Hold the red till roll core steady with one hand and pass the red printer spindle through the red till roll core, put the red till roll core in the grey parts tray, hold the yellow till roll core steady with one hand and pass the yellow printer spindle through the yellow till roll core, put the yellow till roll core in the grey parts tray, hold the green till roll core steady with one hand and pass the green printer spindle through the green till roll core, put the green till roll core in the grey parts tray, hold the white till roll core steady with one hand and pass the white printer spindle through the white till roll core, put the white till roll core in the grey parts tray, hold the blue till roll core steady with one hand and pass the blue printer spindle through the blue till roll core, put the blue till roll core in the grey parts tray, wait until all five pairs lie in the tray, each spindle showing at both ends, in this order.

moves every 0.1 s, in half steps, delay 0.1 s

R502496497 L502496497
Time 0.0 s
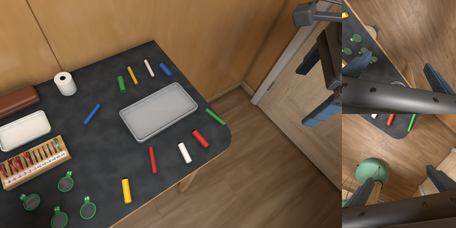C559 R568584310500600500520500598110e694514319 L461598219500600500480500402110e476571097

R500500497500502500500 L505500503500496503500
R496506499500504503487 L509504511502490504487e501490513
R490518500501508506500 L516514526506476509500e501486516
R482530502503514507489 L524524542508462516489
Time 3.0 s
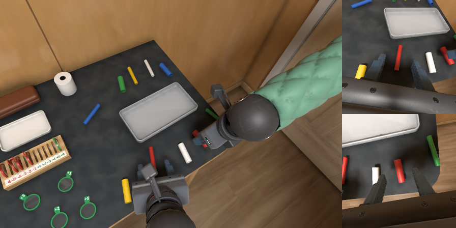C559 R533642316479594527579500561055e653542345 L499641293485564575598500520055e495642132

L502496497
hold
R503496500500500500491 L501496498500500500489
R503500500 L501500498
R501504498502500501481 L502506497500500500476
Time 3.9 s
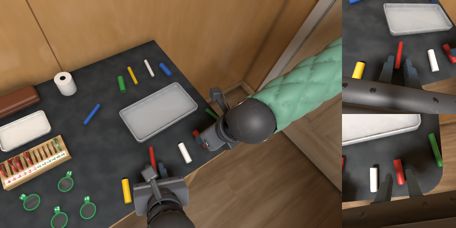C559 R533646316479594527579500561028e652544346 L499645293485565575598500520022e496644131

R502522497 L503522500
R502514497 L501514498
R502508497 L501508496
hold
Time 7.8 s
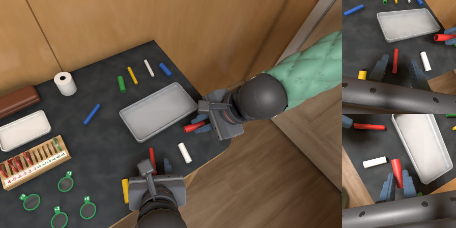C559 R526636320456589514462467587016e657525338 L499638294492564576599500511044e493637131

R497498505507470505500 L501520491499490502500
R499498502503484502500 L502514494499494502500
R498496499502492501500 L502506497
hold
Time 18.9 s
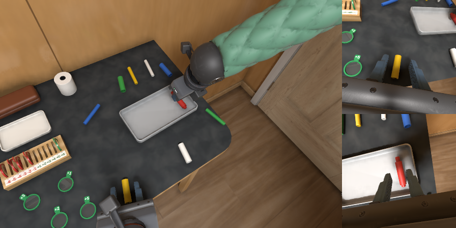C559 R516641350481595527582500557032e628513333 L482642280480564574597500525044e489636116

R423500536484512488500
R415506540483514490500e390542503
R412504541484514491500e381538494
R417502534485512494500e390546496
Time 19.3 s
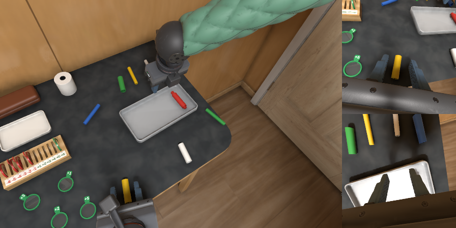C559 R500642357491598517587500549043e613520335 L482643280480564574597500525044e489636116

R428504529486510495500
R449502523492506497500 L504496498
R468500514
R487498505
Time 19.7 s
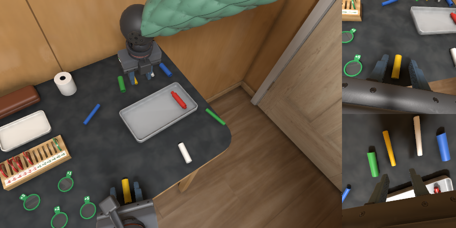C559 R485644364497600507590500543043e596527334 L482642280480564574597500525044e489636116

hold
R501494498
hold
R501496498500500500492 L500498497500500500494
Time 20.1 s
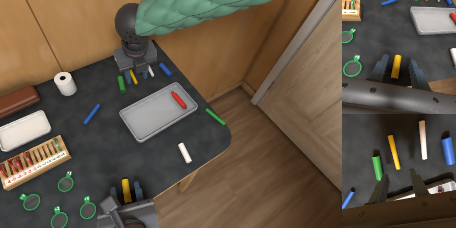C559 R482644365497600508590500543043e594528334 L482642280480564574597500525044e489636116

R501500498 L501500498
R500504500500500500480 L501506498500500500485
R500514500 L501516498
R500522500502500501500 L500524497
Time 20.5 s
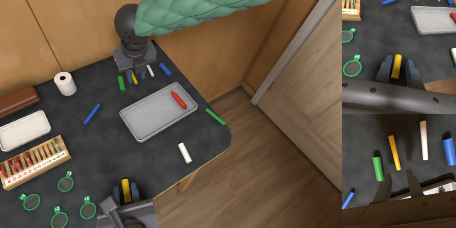C559 R482645365497600507590500543023e594528334 L482643280480564574597500525029e489636116

R501526498 L501528498
R501522498 L501524498
R504514498 L502516497
R504506498 L502506497
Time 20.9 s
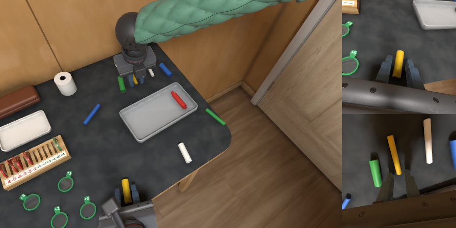C559 R482651366496600508590500543023e592531334 L482649280481564574597500525029e490639116

L504500498
hold
R501496498500500500477 L501496498500502500471
hold
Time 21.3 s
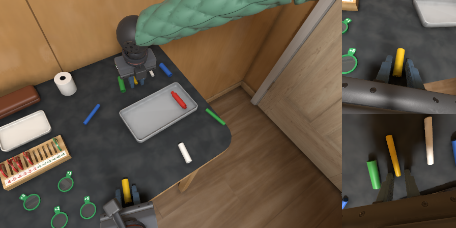C559 R482652366496600508590500543023e592531334 L482651280480564574597500525029e491640115

hold
hold
R502494497
hold
hold
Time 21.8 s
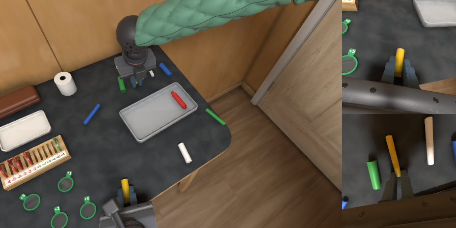C559 R482652366496600508590500543010e591532334 L482650280481564574597500525016e491640115

hold
R501486498 L502488497
R501472498 L502474497
R502450497 L501454498
R505436493500496500500 L502440501500502500500
R507434490502484497500 L503436507500508500500
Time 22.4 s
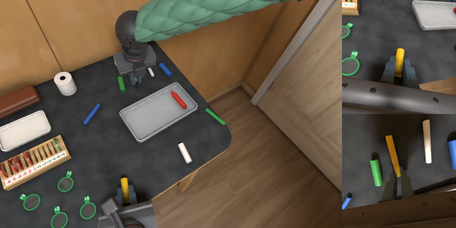C559 R482647366496600508590500543010e593530334 L482646280481564574597500525016e490638116

R512444484503472495500e495488494 L502446514500516500500
R513464475506458492500 L499468522500526500500
R516478467507442490500 L500482532501534498500
R522492462510432490500 L501494537503538500500
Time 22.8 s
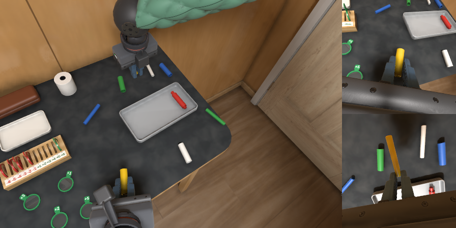C559 R483636363497600510580496560010e598524333 L482636283490565576599500513016e487630119

R526494457511428491500 L502494543502542501500
R529496452515424493500 L502496543500544500500
R529496452515424493500e516496502 L502494543501544498500
R529496452515426496500e519498504 L500496542502544501500
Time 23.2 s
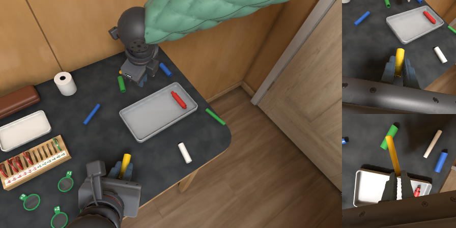C559 R488636354497598517538485591010e604523335 L482635292513564575599500483016e487626128

R529494452516426499500e529504508 L500496542502542501500
R531496453514426500500e538508512 L502496543500542500500
R532496454515426503500 L502496543500544500500
R531494456514430505500 L500496542500540503500
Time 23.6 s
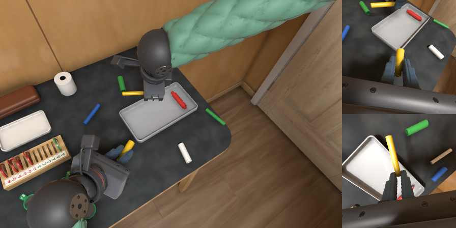C559 R494636344487596524484474595010e614522336 L481635302537564568588499453016e491624144

R531496456511436505500 L499498539500536503500
R527496463509450504500 L500496532500528500500
R520496468507462505500 L501496526500522500500
R513496478503478502500 L501496513500512500500
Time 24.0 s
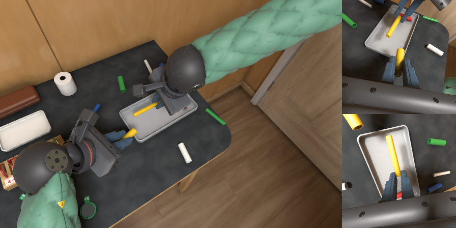C559 R500636336472593523445465576010e628526340 L481635311553564555572500431016e498617163

R509496487502490501500 L503496507
R506496492
hold
L501496498
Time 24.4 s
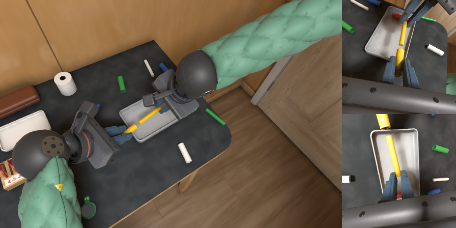C559 R502636333469592521437463569010e631528341 L481635313557564552568499427016e501614168

L501496498502502501500
R503496500
L501496496500500500500
hold
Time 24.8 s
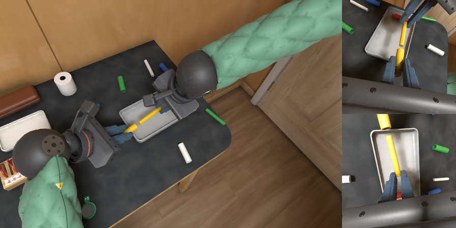C559 R502636333469593521438463569010e632528341 L481635313557564552568500426016e501614169

R501494496
R497494493
R494496491501498498500
R491496489
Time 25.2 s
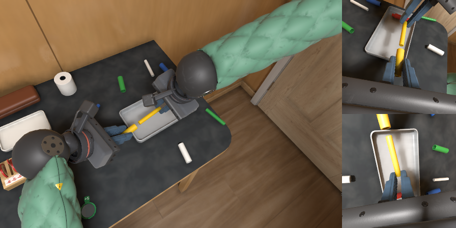C559 R501636333469593521438463569010e631527341 L481635313557564552568500427016e501614168

R490496486
R489496485
R487496484
R486496482
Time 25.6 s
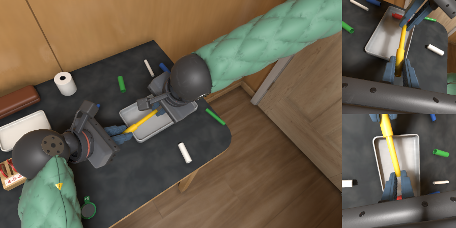C559 R499636331469593522437463568010e627526340 L481635313557564552568500427016e501614169

R482496477
R477496474
R474496471
R472496470
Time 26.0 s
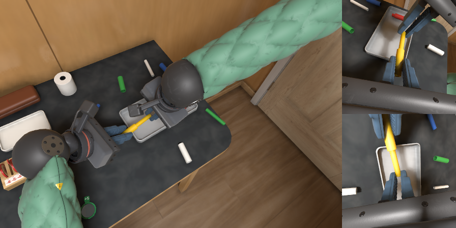C559 R495636326469593522437463568010e621523338 L481635313557564552568500427016e501614169

R475496473
R479496478
R487494484
R494494488
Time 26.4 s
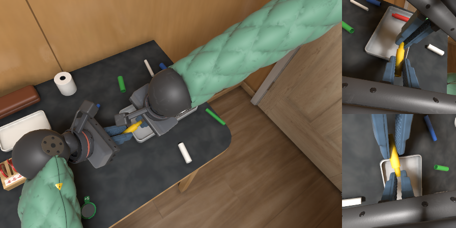C559 R489636321469593522437463568010e613521335 L481635313557564552568500427016e501614169

R497496493
hold
hold
hold
